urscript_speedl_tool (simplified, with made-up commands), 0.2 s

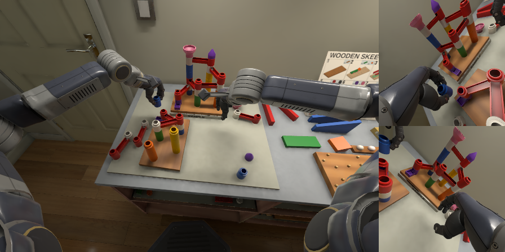R 126 435 413, 4 100 1, -7 -1 100, 35, tips 15 22 124, 24 72 125, 6 72 125, -10 40 66, -21 39 60. L -139 435 486, 0 100 1, -46 0 -89, 23, tips 16 -30 124, 25 -67 126, 7 -67 125, -10 -43 56, -22 -42 51. Base. Camera 1397, 0 78 62, 100 0 0

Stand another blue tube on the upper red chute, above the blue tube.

right: speedl(in_tool([-0.202, 0.095, 0.083, 0.04, 0.05, 0.59]), a=5)
right: rq_move(163)
right: set_thumb([0.000, 0.000, 0.000])
right: set_index([0.000, 0.000, 0.000])
right: set_middle([0.000, 0.000, 0.000])
right: set_ring([0.000, 0.000, 0.000])
right: set_little([0.000, 0.000, 0.000])
left: speedl(in_tool([0.216, 0.048, -0.101, 0.00, 0.00, 0.00]), a=5)
left: rq_move(234)
left: set_thumb([0.000, 0.000, 0.000])
left: set_index([0.000, 0.000, 0.000])
left: set_middle([0.000, 0.000, 0.000])
left: set_ring([0.000, 0.000, 0.000])
left: set_little([0.000, 0.000, 0.000])
set_base([0.000, 0.000, 0.00])
